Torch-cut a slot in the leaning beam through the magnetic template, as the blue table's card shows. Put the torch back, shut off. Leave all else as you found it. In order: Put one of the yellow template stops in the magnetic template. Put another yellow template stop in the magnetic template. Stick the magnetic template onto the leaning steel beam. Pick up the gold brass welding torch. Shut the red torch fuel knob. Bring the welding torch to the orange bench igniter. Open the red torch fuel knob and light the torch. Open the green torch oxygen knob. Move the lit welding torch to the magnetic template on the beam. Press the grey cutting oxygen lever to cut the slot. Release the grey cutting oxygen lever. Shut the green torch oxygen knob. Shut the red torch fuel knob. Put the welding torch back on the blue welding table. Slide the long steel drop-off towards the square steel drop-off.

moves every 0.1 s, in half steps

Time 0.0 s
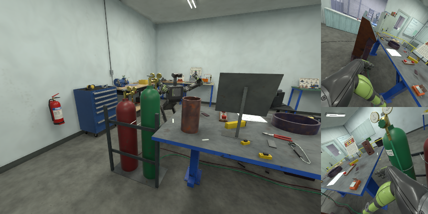C517 R526581740585542467464499407096t515488623i521606624m504606625r487607622l472604602e443615799 L656563808469554422406494534096t515512623i521394624m504394625r487393622l472396602e684580904

R501500497 L501500497
R509508492497500506500
R523520484490500515500
R534532478483500523500
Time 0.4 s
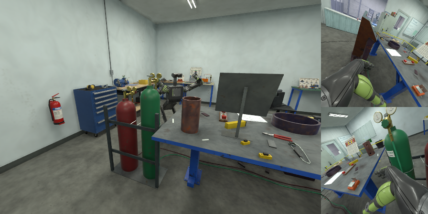C517 R528583739582545465464494407096t515488623i521606624m504606625r487607622l472604602e443613799 L656563808469554422406494534096t515512623i521394624m504394625r487393622l472396602e684580904

R541540474480502530500
R544542472480502530500
R548544470478500531500
R547544473478500531500
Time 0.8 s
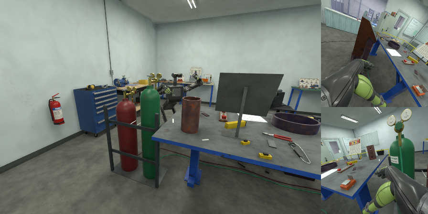C517 R538594732569557456468469410096t515488623i521606624m504606625r487607622l472604602e449617789 L656563808469554422406494534096t515512623i521394624m504394625r487393622l472396602e684580904

R545544474478500531500 L500498500
R545544474478500531500
R545542474480500530500
R542540476481502527500
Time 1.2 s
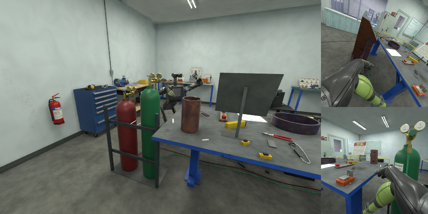C517 R547604727556563446477449417096t515488623i521606624m504606625r487607622l472604602e459624781 L656563808469554422406494534096t515512623i521394624m504394625r487393622l472396602e684580905

R535538477483502526500
R532536479483500523500
R528528484486500520500
R523524487490500515500
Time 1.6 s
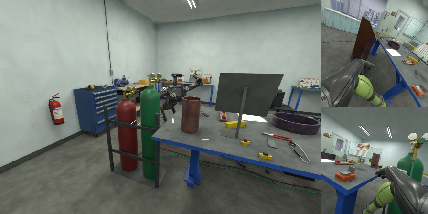C517 R554611723545564438486437424096t515488623i521606624m504606625r487607622l472604602e466630777 L656563808469554422406494534096t515512623i521394624m504394625r487393622l472396602e684580905

R517518490491500512500
R512512493493500508500
hold
hold
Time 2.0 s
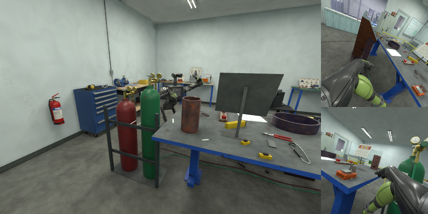C517 R556613721542564436489433426096t515488623i521606624m504606625r487607622l472604602e469632776 L656563808469554422406494534096t515512623i521394624m504394625r487393622l472396602e684580905

hold
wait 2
R496498498
hold
hold
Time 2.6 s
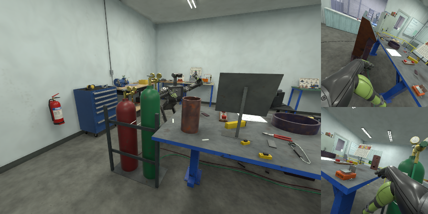C517 R555613721542564436489433426096t515488623i521606624m504606625r487607622l472604602e469631776 L656563808469554422406494534096t515512623i521394624m504394625r487393622l472396602e684580905

hold
L502500499
L505502497
L510504494500498500500
L520506491499496498500
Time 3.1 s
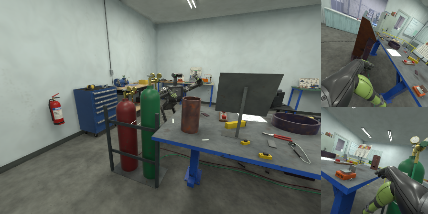C517 R555613721542564436489433426096t515488623i521606624m504606625r487607622l472604602e469631776 L658564808469554422406494533096t515512623i521394624m504394625r487393622l472396602e685581904

L528510489497494499500e505516497
L533516486497494499500e505520501
L537520481499494498500e510524497
L544524477500494496500e512528489
